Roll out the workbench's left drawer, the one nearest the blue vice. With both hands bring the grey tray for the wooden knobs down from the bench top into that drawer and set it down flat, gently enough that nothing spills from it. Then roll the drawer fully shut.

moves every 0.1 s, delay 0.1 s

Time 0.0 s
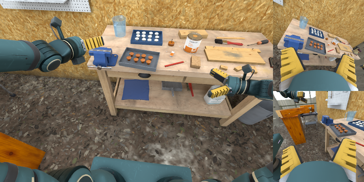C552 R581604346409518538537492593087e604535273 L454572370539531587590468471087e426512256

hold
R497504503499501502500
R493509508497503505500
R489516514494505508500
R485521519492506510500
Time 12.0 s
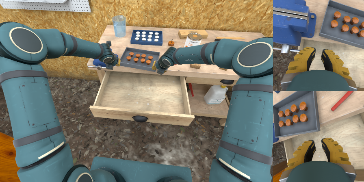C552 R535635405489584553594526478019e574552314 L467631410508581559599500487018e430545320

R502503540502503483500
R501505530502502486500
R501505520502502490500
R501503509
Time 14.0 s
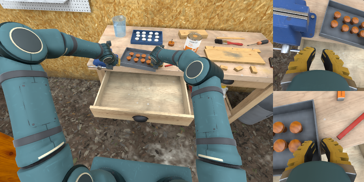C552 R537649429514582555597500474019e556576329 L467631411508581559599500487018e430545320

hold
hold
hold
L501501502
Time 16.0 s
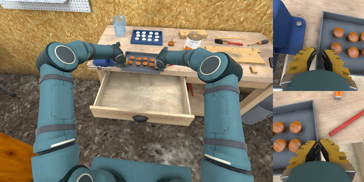C552 R542649423508582557599500487002e565569325 L476645430509581558599500486018e438566334

L500509504
L500503501
L500500500
L500500500500500500482
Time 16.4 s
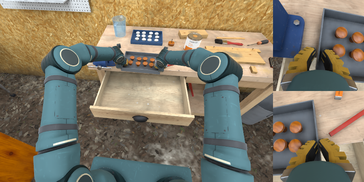C552 R543649423508582557599500487002e565569325 L477649431509581558599500486018e439570336

hold
L500500500
hold
hold
hold
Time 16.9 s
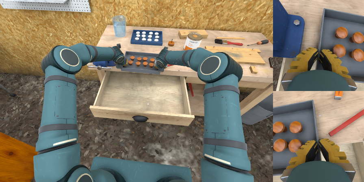C552 R543649423508582557599500487002e565569325 L476648431509581558599500486002e439570336

hold
hold
R500493498 L500494498
R500485495 L500486494
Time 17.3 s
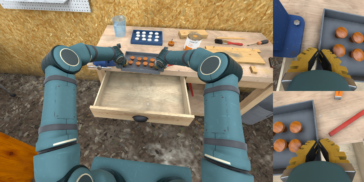C552 R543649423508582557599500487001e565569325 L476648431509581558599500486002e439570336

R500480485 L501481485
R501482475 L502482474
R502488464500499500500 L503488462500499500500e497465483
R503495456 L504495455e500464481
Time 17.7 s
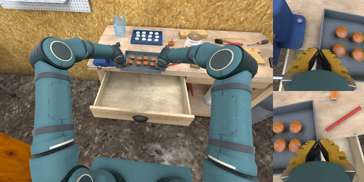C552 R543642415508582557599500487001e567560321 L477641423509581558599500486001e438561332

R504499451499499500500 L505499450e502466480
R504500450 L505499448500499500500e500470480
R504501451500498500500e510475479 L504500448e495476482
R504502452 L504501450e492481484
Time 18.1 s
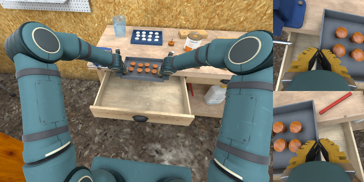C552 R545641395507582557599500488001e569546312 L478641402507581558599500488001e438547323

R504507459 L504506458500499500500e491491490
R504514468499499500500 L504515467e492502498
R503525483 L503525482e494514509
R502532495 L502532494e495523516
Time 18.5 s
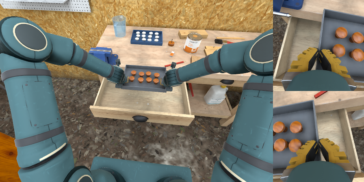C552 R546645379506582557600500490001e574540306 L480645385507581559599500489001e434542319

R501530503 L501529503e498524516
R501522504 L501522504e499519512
R500511502 L500510502e500510507
Le498504502
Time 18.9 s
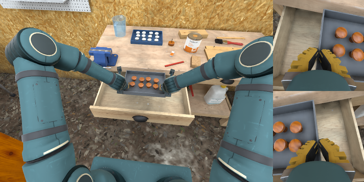C552 R547656380506582557600500490001e577549311 L480656386507581558599499489001e433551325

hold
hold
R500508500 L501508501
R500517501 L501518501
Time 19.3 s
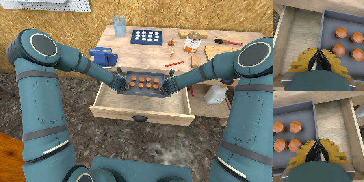C552 R547657380506582557599500490001e577550312 L480657386507581558599500489001e433552326

R500526502 L500526502
R500530503 L500530502
R500532502 L500532502
R500533502 L501533502
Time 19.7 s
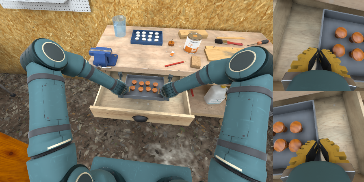C552 R547669381506582557600500490001e579559316 L481669387507581558599500489001e433561330

R500531501 L501531502
R500527500 L500527501
R500523500 L500523500
R500518500 L500518500
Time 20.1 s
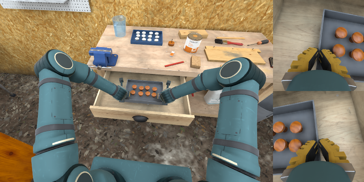C552 R547683382506582557600500490001e580573322 L481683388507581558599500489001e432576335

R500513500 L500513500
R500509500 L500508499
R500506500 L500506500
R500505500 L500505500
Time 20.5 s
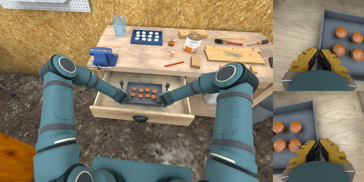C552 R547687382506582557600500490001e581577323 L481687388507581558599500489001e432579336

R500503500 L500504500
L500502499
hold
hold
L500500500500500500500
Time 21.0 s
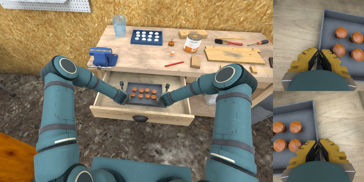C552 R547688382506582557600500490001e581579323 L481688388507580559599500489002e432581337

hold
hold
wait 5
R500501499500500500511 L500500500500500500511
hold
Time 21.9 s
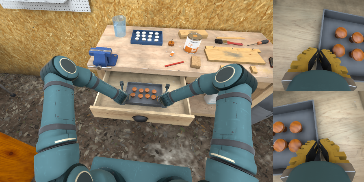C552 R547688382506582557599500490001e581579323 L481688388507580559599500489002e432581337

hold
R500500500
hold
hold
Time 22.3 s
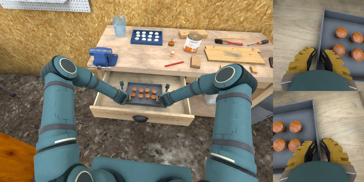C552 R547688382506582557599500490019e581579323 L481688388507580559599500489019e432581337

R500498500 L500497499
R500489498 L500487497499500500500
R499478494 L499475495
R497468486 L496462491
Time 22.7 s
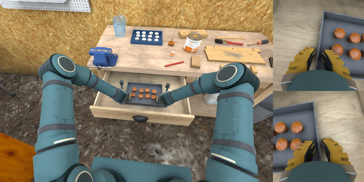C552 R547685381506582557600500490019e581577322 L481684387507581559599500489019e432578336

R494464478499499500500 L492452489
R491464470498499500500 L486449487499500501500
R489466465498499500488 L482450486498500501540
R487470462498499500500 L480453486499500500540
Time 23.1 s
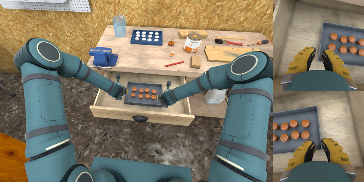C552 R544670371505583556600500491019e582563317 L476664382506581558599500489019e430560329

R487473459497499500500 L481457487499500500540
R486478457497499501500 L484468490499500500540
R485483455496499501500 L489477494499500500540
R484491453495498500500 L495489497499500500540
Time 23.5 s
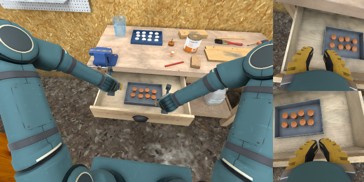C552 R538659353503585553600501493006e582550310 L469648377507582557599500489042e427542316

R483500455495498499500 L499497499500500500532
R484513460495497500500
R485525469495496500500
R489536482495495500500
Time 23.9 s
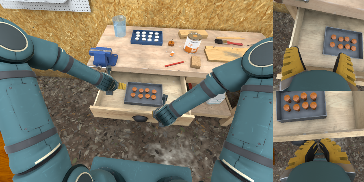C552 R531661335501588547600500497006e580548309 L468646376507582557599500489087e427539314

R493539494496496500500
R497533501497497500500
R499524503498498500500
R500513502
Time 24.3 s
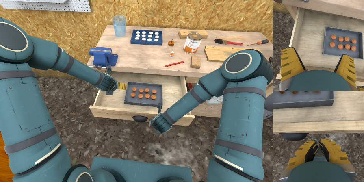C552 R528676332499590543600500502006e578563318 L468646376507582557599500489087e427539314

hold
hold
R500499501
R501500508
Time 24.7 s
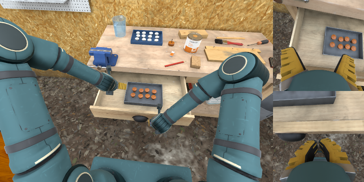C552 R528678333499591542600500503006e578566320 L468646376507582557599500489087e427539314

R502500517502500500500
R503501526507500500500
R503502533511500500500e502509503
R505502548515499500500e504514503
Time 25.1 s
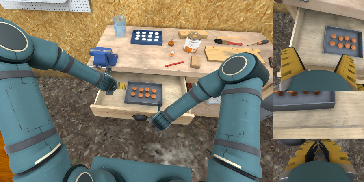C552 R529679340499588547600500502005e579566321 L468646377507582557599500489087e427539314

R506503556518499501500e507519504
R506503559520499501500
R506503558520500501500
R506503560520500501500
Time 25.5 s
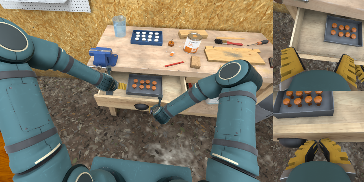C552 R531680361498574568600500503006e581574322 L468646377507582557599500489087e427540314

R506503560520500501500
R507503560520499501500e498532506
R507503559520499500500
R507503559520500500500
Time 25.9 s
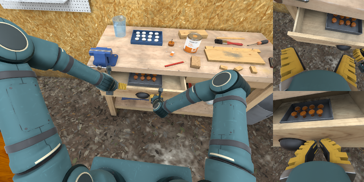C552 R534681384497551586600500503006e582586324 L468646377507582557599500489087e427540314

R507502559519500501500
R507502558519500501500e489539504
R507502558519500501500e483540504
R506502555518499501500e479541503
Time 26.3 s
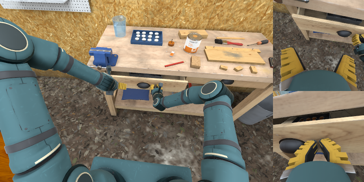C552 R536682408498525597600499502006e578602326 L468646377507582557599500489087e427539314

R506502551517499501500e475542501
R505502542514500501500
R504501531509500501500
R503501520
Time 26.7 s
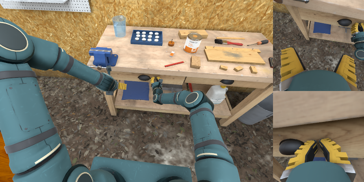C552 R539683427498502600600499502006e568619327 L468646376507582557599500489087e427539314

R502501514
R502501512
R501501511
R501501508
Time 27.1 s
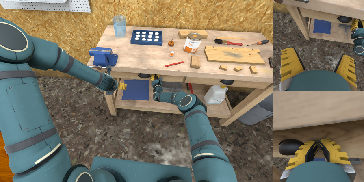C552 R540683433498500600600500502006e563625327 L468646377507582557599500489087e427540314

hold
hold
R500501495
R499501484499499500540
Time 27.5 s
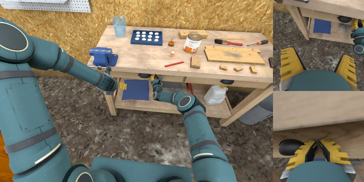C552 R539683433498500600600500502006e563626327 L468646377507582557599500489087e427540314

R499499470497499500540
R499497460495499500540
R502496455490498500540e533463498
R504495455487498500540e529458497
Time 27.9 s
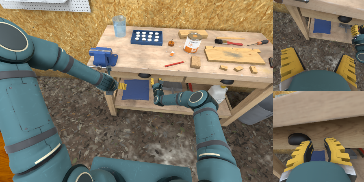C552 R539682419497506600600500503045e572618326 L468646376507582557599500489087e427540314

R506494460486498499536
R506495466486499499500
R505497474488499499500
R503497481491499500500
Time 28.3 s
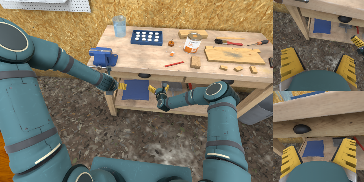C552 R542680403495525597600500505087e583602324 L468647376507582557599500489087e427540314

R501499490
hold
hold
hold
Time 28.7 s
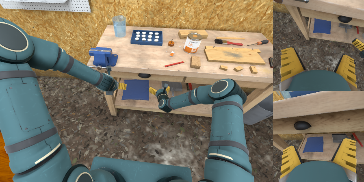C552 R542680400494531595600500506087e585597323 L468647376507582557599500489087e427540314

hold
hold
hold
hold
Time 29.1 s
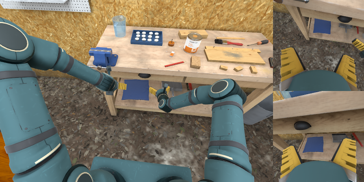C552 R542680400494531595600500506087e585597323 L468647376507582557599500489087e427540314

hold
hold
